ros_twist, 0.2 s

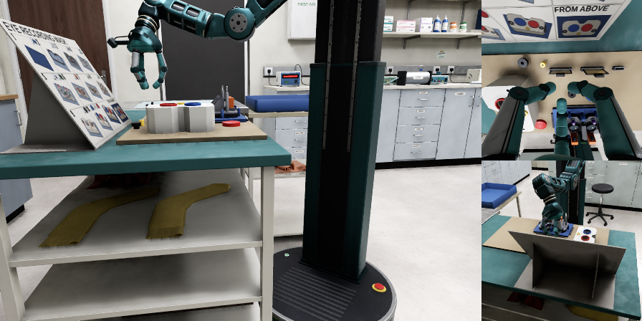R 411 -421 992, -2 1 -100, -97 -23 1, 24, tips 0 -20 153, 18 10 152, -18 10 152. Base. Camera 1046 402 1014, -77 -58 -26, -60 80 -1

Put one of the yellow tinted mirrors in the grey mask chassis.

twist: {linear: {x: 0.021, y: -0.011, z: -0.085}, angular: {x: -0.02, y: -0.03, z: 0.08}}
gripper: {position: 0.024}
thumb: {thumb_x: 0.000, thumb_y: 0.000, thumb_z: 0.000}
index: {index_x: 0.000, index_y: 0.000, index_z: 0.000}
middle: {middle_x: 0.000, middle_y: 0.000, middle_z: 0.000}
cmd_vel: {linear: {x: 0.000, y: 0.000}, angular: {z: 0.00}}
